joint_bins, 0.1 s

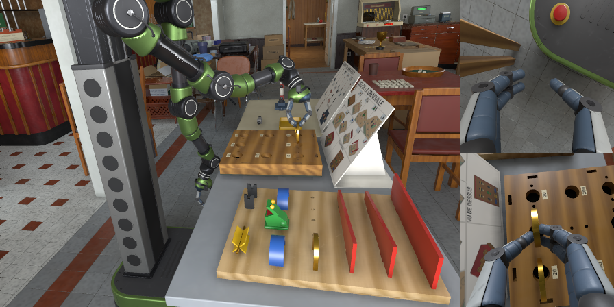R joints -48 44 53 131 91 32, 563 120 875, -6 -57 -82, -100 3 5, 4, tips 0 -12 145, 12 10 146, -12 10 147. L joints 60 -8 38 -15 -60 -34, 126 281 381, 22 -11 -97, -93 -34 -17, 40, tips 0 29 146, 12 -28 147, -12 -28 147. Torso joints 560. Base. Camera 522 -1084 1284, -18 90 -40, 98 16 -7

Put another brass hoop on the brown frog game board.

128 128 127 128 127 129 0 128 128 128 128 128 128 128 128 128 128 128 128 128 128 128 81 128 128 128 128 128 128 128 128 128 128 128 128 128
